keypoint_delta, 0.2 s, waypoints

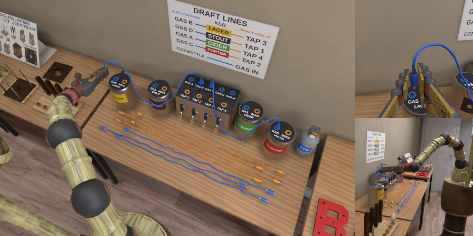R -443 1122 992, 50 23 84, 86 -1 -51, 16. Base. Camera 2242, -5 85 53, 100 6 0

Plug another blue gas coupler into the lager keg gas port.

R525550534493478506467478526 B500500500
